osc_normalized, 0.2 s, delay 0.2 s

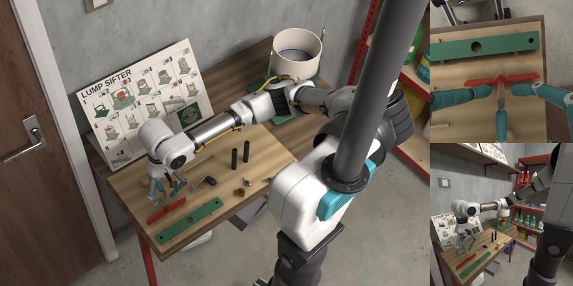R 450 91 123, 0 0 -100, 67 74 0, 30, tips 0 -21 200, 18 11 200, -18 11 200. Base. Camera -273 545 1543, 44 -40 -81, -67 -74 0

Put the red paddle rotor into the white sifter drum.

[0.000, 0.000, 0.000, 0.000, 0.000, 0.000, 0.73, 0.000, 0.032, 0.000, -0.024, -0.019, 0.000, 0.031, -0.019, 0.000, 0.000, 0.000, 0.000]
